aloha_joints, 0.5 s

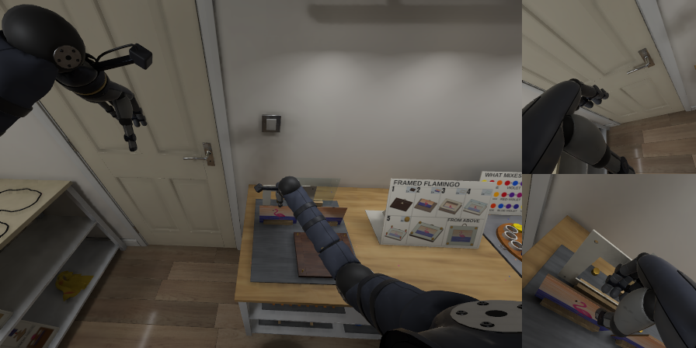R joints 26 12 -13 79 -1 -70 30, 636 -257 166, 0 0 -100, 95 -31 0, 22, tips 15 29 124, 21 66 125, 4 66 125, -12 66 122, -28 68 109. L joints 94 33 -64 92 63 -97 51, 609 143 580, 0 0 -100, -100 0 0, 96, tips 15 12 123, 21 -106 124, 4 -106 125, -13 -107 122, -28 -104 102. Torso joints 896. Base. Camera 131 -23 815, 72 -21 -66, -28 -96 0
[1.648, 0.567, -1.117, 1.601, 1.099, -1.694, 0.894, 1.00, 0.015, 0.012, 0.123, 0.021, -0.106, 0.124, 0.004, -0.106, 0.125, -0.013, -0.107, 0.122, -0.028, -0.104, 0.102, 0.454, 0.210, -0.230, 1.381, -0.020, -1.219, 0.524, 0.23, 0.015, 0.029, 0.124, 0.021, 0.066, 0.125, 0.004, 0.066, 0.125, -0.012, 0.066, 0.122, -0.028, 0.068, 0.109, 0.896, 0.000, 0.000, 0.000]

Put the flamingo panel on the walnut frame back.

[1.648, 0.567, -1.117, 1.600, 1.099, -1.694, 0.894, 1.00, 0.015, 0.012, 0.123, 0.021, -0.106, 0.124, 0.004, -0.106, 0.125, -0.013, -0.107, 0.122, -0.028, -0.104, 0.102, 0.442, 0.207, -0.251, 1.283, -0.032, -1.109, 0.555, 0.23, 0.015, 0.028, 0.125, 0.021, 0.065, 0.125, 0.004, 0.065, 0.125, -0.012, 0.066, 0.122, -0.028, 0.068, 0.109, 0.896, 0.000, 0.000, 0.000]
